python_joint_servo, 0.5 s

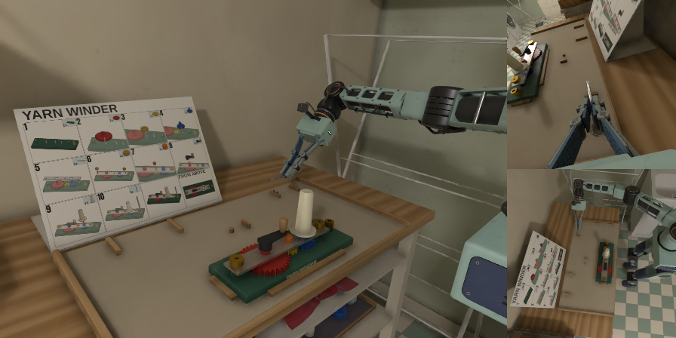R joints 48 100 98 41 122 -94 -98, 633 -118 74, -1 71 -71, 100 2 0, 6. Torso joints 421. Base. Camera -2 589 416, 70 -63 -34, -66 -75 4
arm.servo_j([0.831, 1.749, 1.706, 0.714, 2.127, -1.638, -1.703])
arm.gripper.move(0.006)
torso.move(0.421)
base.move(0.000, 0.000, 0.000)

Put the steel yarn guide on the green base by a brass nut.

arm.servo_j([0.956, 1.703, 1.683, 0.975, 2.184, -1.616, -1.167])
arm.gripper.move(0.000)
